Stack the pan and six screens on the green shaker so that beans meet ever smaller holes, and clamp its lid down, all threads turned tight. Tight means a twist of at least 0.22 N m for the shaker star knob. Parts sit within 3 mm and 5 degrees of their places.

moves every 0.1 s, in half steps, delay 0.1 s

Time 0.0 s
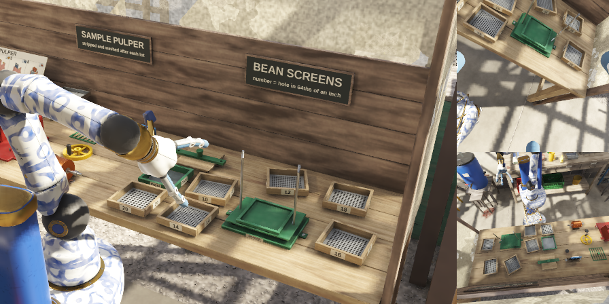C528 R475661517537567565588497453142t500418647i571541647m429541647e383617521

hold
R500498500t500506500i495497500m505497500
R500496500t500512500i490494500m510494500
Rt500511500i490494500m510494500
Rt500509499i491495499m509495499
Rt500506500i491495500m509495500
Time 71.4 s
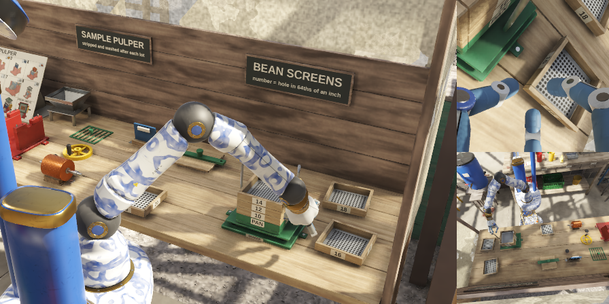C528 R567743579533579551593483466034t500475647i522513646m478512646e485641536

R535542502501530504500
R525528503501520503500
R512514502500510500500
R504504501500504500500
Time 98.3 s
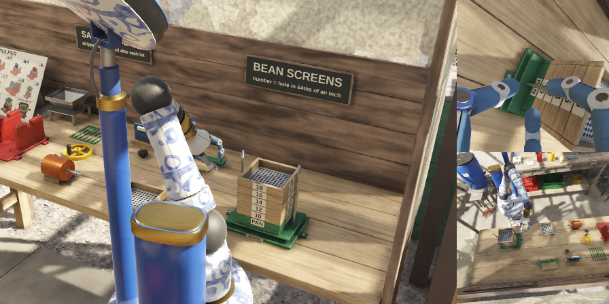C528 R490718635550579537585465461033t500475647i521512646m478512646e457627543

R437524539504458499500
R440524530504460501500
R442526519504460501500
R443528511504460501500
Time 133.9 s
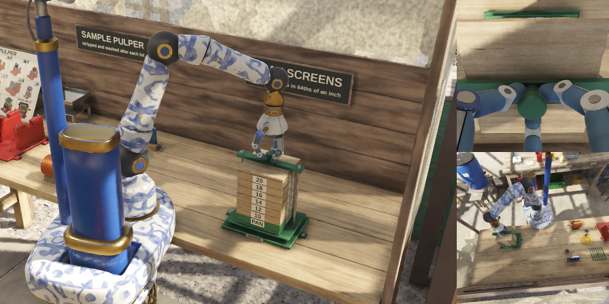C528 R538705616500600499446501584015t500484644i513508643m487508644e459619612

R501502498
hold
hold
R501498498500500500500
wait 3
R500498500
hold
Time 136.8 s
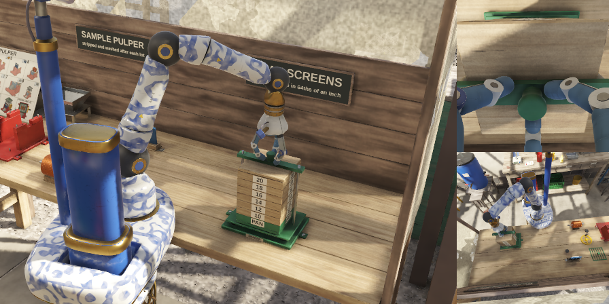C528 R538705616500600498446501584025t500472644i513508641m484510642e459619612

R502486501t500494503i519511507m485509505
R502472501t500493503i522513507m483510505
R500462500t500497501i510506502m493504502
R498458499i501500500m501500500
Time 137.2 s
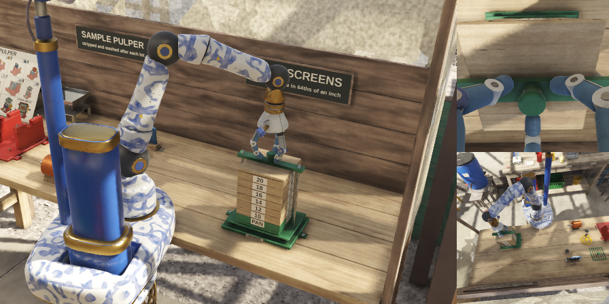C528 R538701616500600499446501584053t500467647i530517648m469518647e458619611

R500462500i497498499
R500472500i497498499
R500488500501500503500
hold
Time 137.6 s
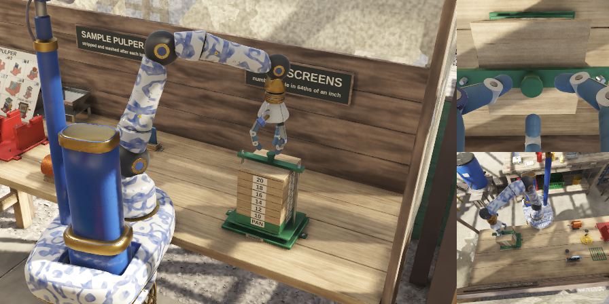C528 R538694616500600499446501584050t500468647i529517647m471517647e457618611

hold
hold
R472500513498498499500
R443500528498494499500
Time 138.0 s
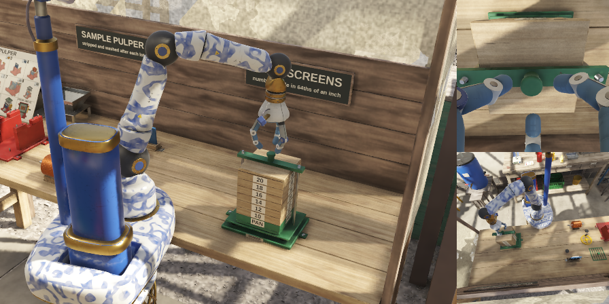C528 R537694616499600499446500584049t500468647i529516646m472517647e456618610

R413498541500492500500
R403498546500490500500
R397500550500490500500
R396500552499490502500
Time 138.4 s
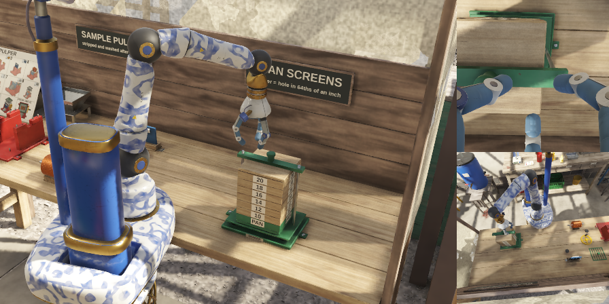C528 R520694625501600499441501581049t500468647i529516646m472517647e441614600

R394500551499490502500
R394500551499490502500
R394500551501490503500
R397500550501490503500
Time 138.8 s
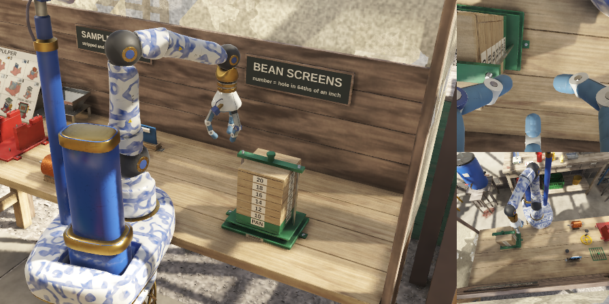C528 R498694636501600498435502576049t500468647i529516646m472517647e431614590

R394502551499490502500
R394502551499490502500
R396502552501490503500
R396502552501490503500
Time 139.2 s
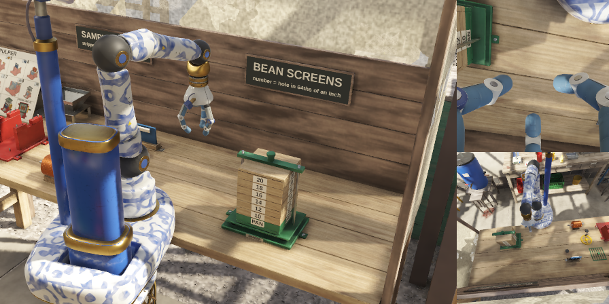C528 R479695645501600498430502572049t500468647i529516646m472517647e427615585

R396502552501492503500
R396502552501490503500
R396502554501490503500
R396502554501490503500
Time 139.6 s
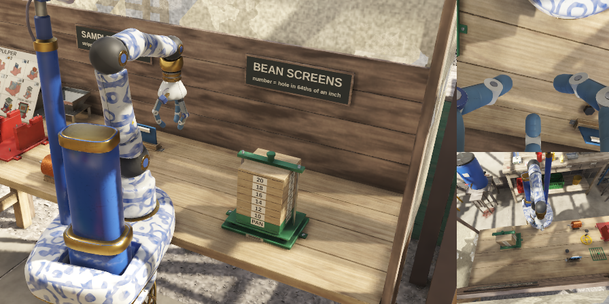C528 R457695656501600499426502567049t500468647i529516646m472517647e426615583

R396502554501490503500
R394504553501490503500
R394502553501490503500
R394502553501490503500
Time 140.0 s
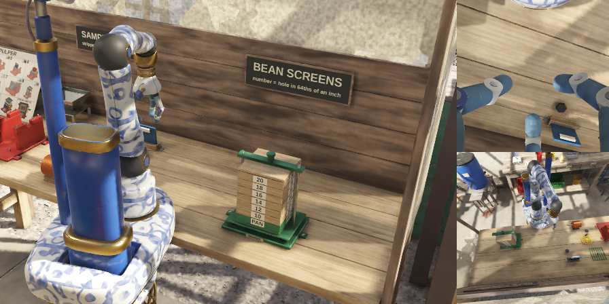C528 R436696667502600499421502562049t500468647i529516646m472517647e428615589

R396502554501490503500
R396504554501490504500
R393506555501490504500
R393508555501490503500
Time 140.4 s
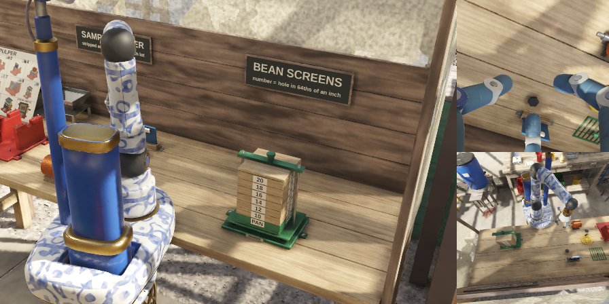C528 R412697680501600499417501555049t500468647i529516646m472517647e430614605

R396514554501490503500
R398522552501490503500
R401532551501490503500
R401540551501488503500
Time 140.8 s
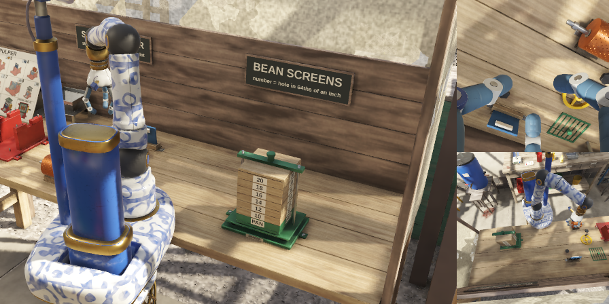C528 R390700690501600499413502549049t500468647i529516646m472517647e428618624

R405550551501488503500
R410558548501490503500
R413566545501490503500
R417574542501490503500
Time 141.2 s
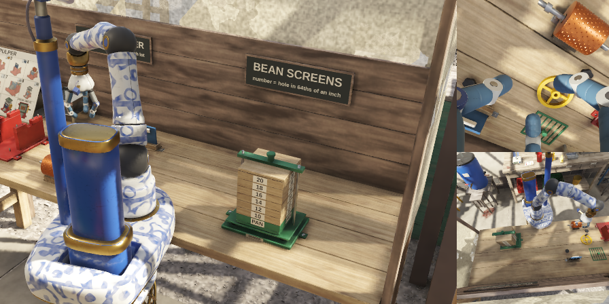C528 R371711700501600499409501542049t500468647i529516646m472517647e420628643

R424582540501490503500
R431586539501490503500
R433590538502490501500
R432590535502492501500
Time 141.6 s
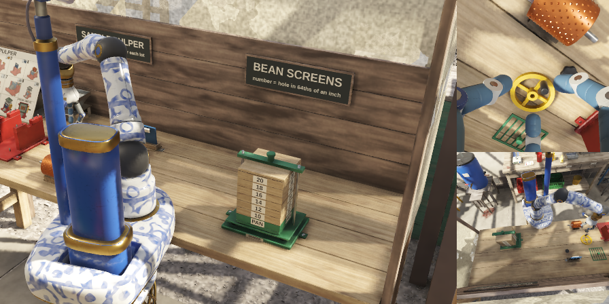C528 R356728708501600499406501535049t500468647i529516646m472517647e410641656

R432590535501492503500
R438584535501492503500
R449570528501492503500
R465550519
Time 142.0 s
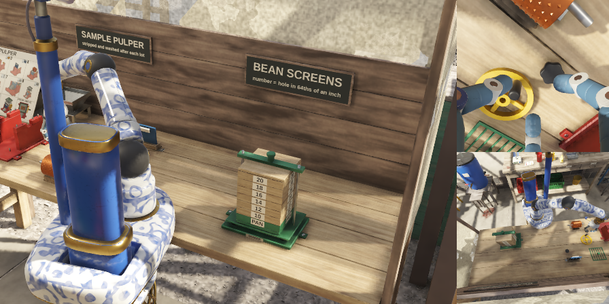C528 R342746715501600499404502529049t500468647i529516646m472517647e398658664

R483528511502498501500
R494510504502498501500
R499502502
hold
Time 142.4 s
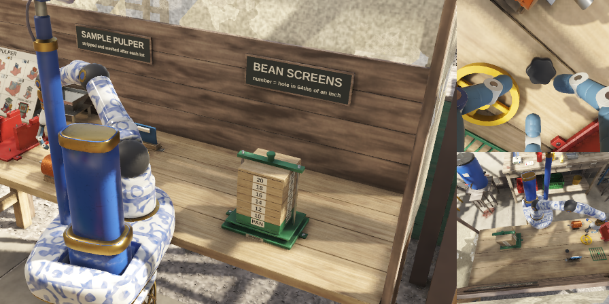C528 R339751716501600500404501527049t500468647i529516646m472517647e396662665

R500502500500502500500
R495516490501510503500
R490530481501518503500
R489540483500514500500
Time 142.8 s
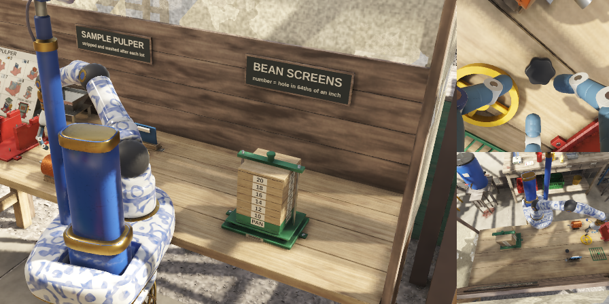C528 R338753715500600500405500531049t500468647i529516646m472517647e396662664

R493542491500506500500
R497542497
R501536498
R500524500
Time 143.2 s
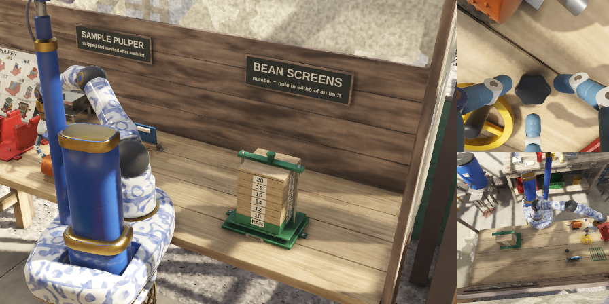C528 R337761714500600500406500535049t500468647i529516646m472517647e394665665

R500508500
hold
Rt500503500i498499500m503498500
Rt500509500i493496500m508495500
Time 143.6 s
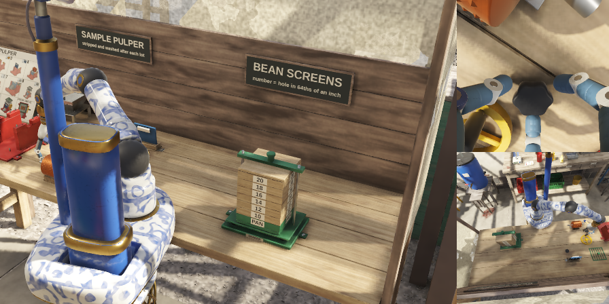C528 R337764713500600500406500535049t500468647i529516646m472517647e394666666

Rt500511500i490495500m510494500
Rt500506498i493496498m508495497
Rt500501500i499500500m502499499
Rt500506498i493496498m508495497
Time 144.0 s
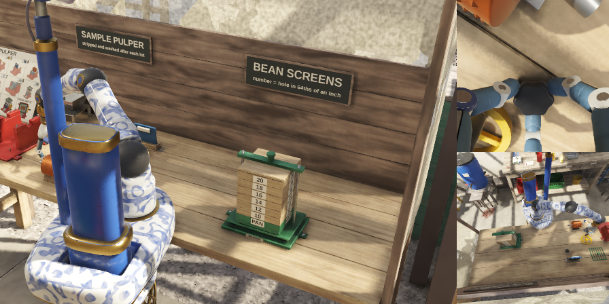C528 R337763713500600500406500535033t500476646i522512646m479512647e394666666

Rt500515495i483491493m518490492
Rt500520491i477487487m524486487
hold
Ri477487487
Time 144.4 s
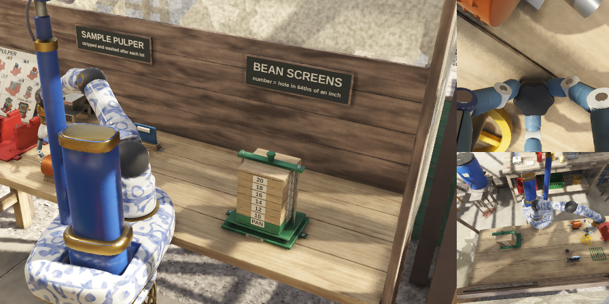C528 R337763713500600500406500535029t500478646i521512646m481512646e394666666

R500498500m523486486
R500490500t500519491m524486486
R500478500i477486487
R500464500i476486486m525485485
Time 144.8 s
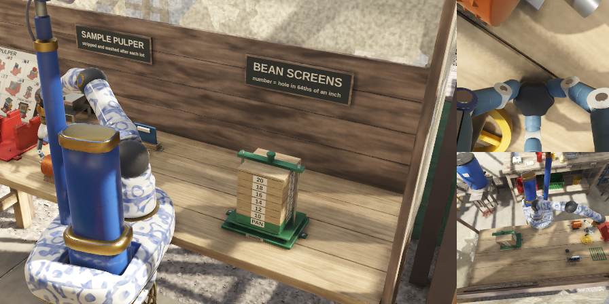C528 R337762714500600500406500535029t500478646i520512646m481511646e394665665

R500458500t500520490
R503458499i475486485m526485484
R502462501t500521490
R500476500
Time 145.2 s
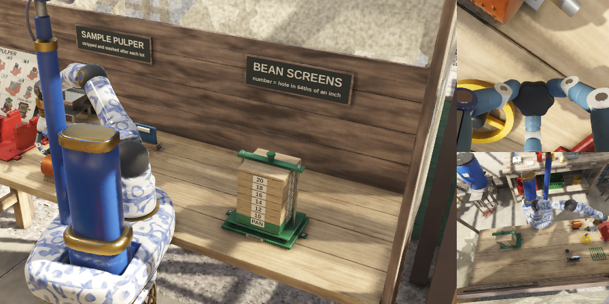C528 R337754714500600500406499535029t500478646i520512646m481511646e395661664

hold
hold
hold
R523480489
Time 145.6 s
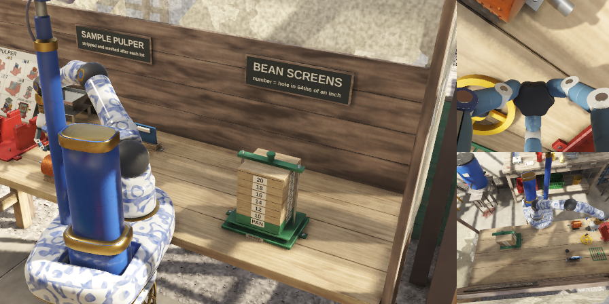C528 R337752714500600500407500535029t500478646i520512646m481512646e395661663

R546460478
R565440468
R574430465e567420469
R579426463
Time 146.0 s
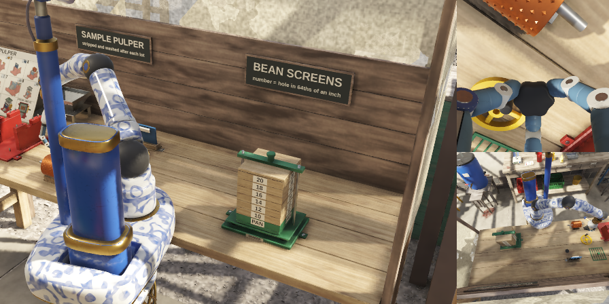C528 R346743709499600501407499536029t500478646i520512646m481512646e406646658

R582426462
R580426461
R580424461
R582424462
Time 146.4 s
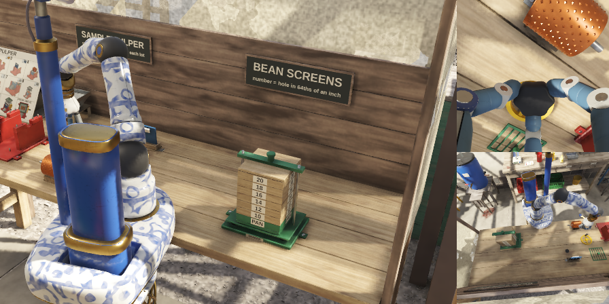C528 R363728701499600501407499536029t500478646i520512646m481512646e419630646

R582428462
R585430460
R585434460499500497500
R589440460
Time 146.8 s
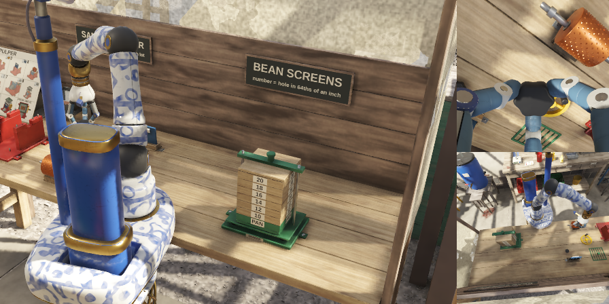C528 R380713693499600501407498536029t500478646i520512646m481512646e428620629

R592448457
R597456456
R599464455
R601472456
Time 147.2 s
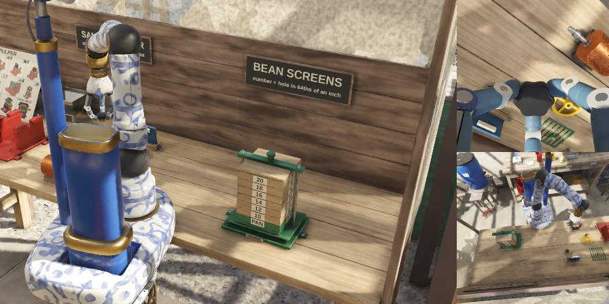C528 R397704685499600501407499536029t500478646i520512646m481512646e430616614

R604478455
R604484455
R606486453
R606486455
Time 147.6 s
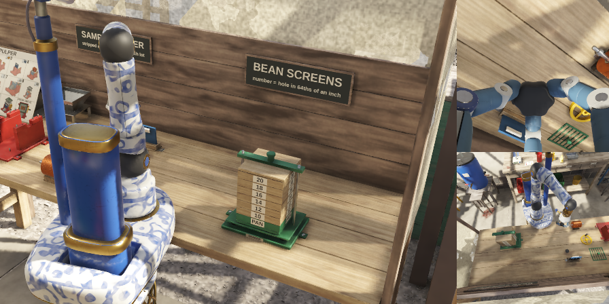C528 R421698674499600501407499536029t500478646i520512646m481512646e428614594

R606486453
R604486455
R604486455
R607486456
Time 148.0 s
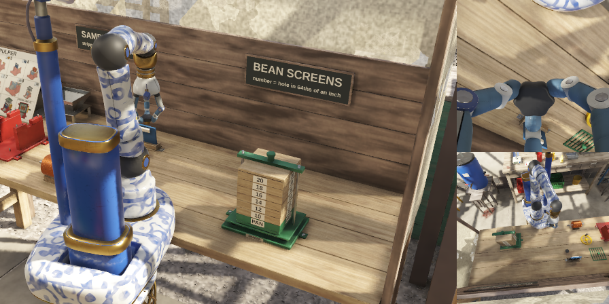C528 R443696664499600501407499536029t500478646i520512646m481512646e426615585

R606488455
R606488453
R606488453
R607490451
